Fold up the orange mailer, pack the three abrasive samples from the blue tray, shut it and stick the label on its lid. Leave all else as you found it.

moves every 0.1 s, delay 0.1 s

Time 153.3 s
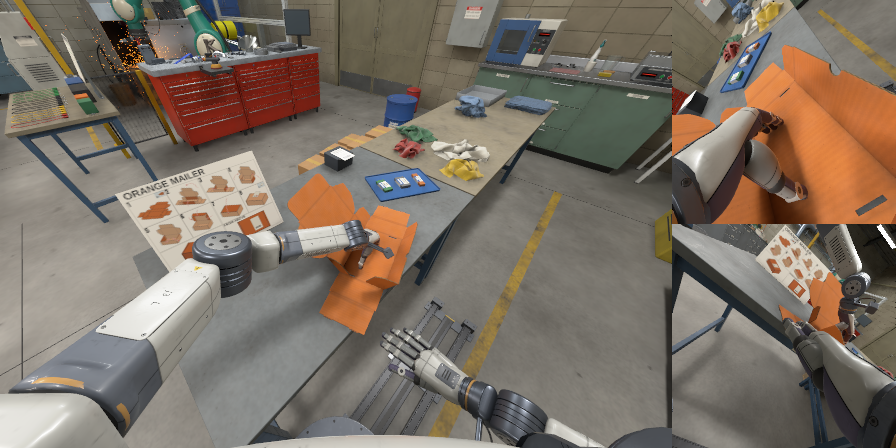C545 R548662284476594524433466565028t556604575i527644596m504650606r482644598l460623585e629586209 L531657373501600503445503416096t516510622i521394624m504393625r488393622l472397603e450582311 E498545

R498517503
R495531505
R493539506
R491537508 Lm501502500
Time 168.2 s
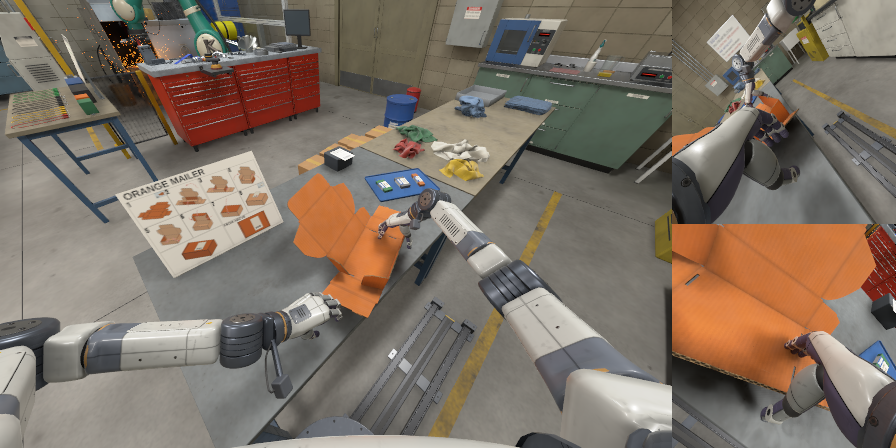C545 R557655388509599488419514557096t516492623i521606624m504606625r487607622l472605602e588595303 L495640305527594519423533446047t515484624i521422625m504422625r488422622l472420609e382591273 E498545

L499520500e501513484
Rt499500500 L500506501501500499500e500504495
Rm499504499
L500501502
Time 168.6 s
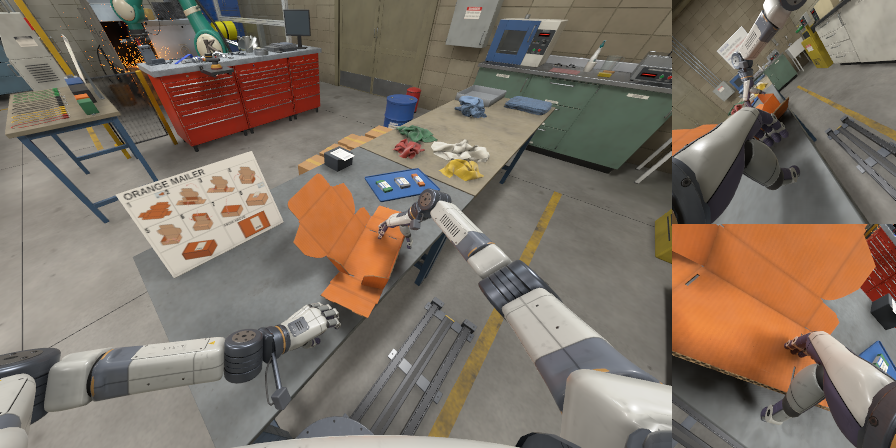C545 R557655388509599489419514557096t516492623i521606624m504606626r487607622l472605602e588595303 L495651304533591523425541448047t515484624i521422625m504422625r488422622l472420609e382597265 E498545

hold
hold
hold
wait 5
L507500511501498499500
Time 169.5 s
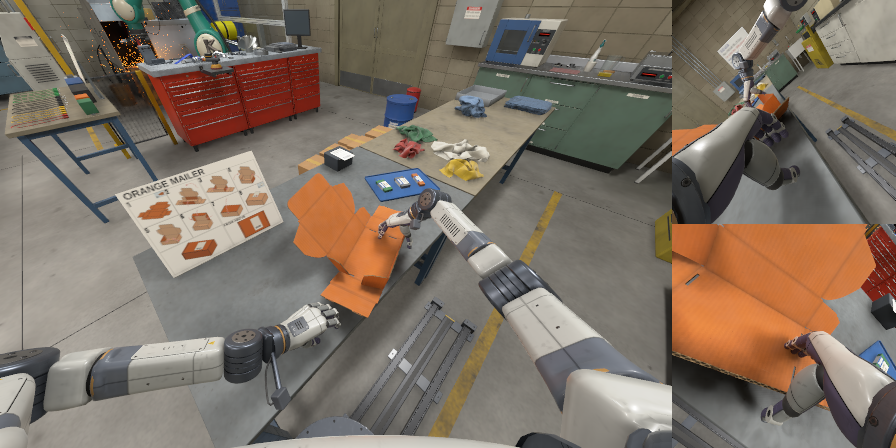C545 R557655387509599488419514557096t515491623i521606624m504606625r487607622l472605602e588595303 L495651304533591523425541448047t515484624i521422625m504422625r488422622l472420609e382597266 E498545

L514500521502496497500
Rt500501500 L518500527502495496500
L517498526502495496500
Rm500502500 L516491523503493497500
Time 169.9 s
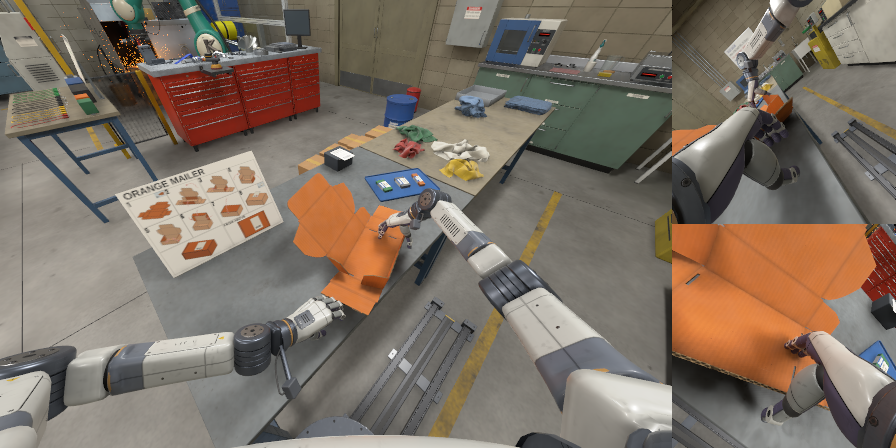C545 R557655388509599488419514557096t515491623i521606624m504607625r487607622l472605602e588595303 L499651309535590526428544446047t515484624i521422625m504422625r488422622l472420609e386601267 E498545

L514484520503490498500
Rm500501501 L513479518502488498500
Rt501500501m500500501 L512477517502487497500
L513479518504487496500e520515502
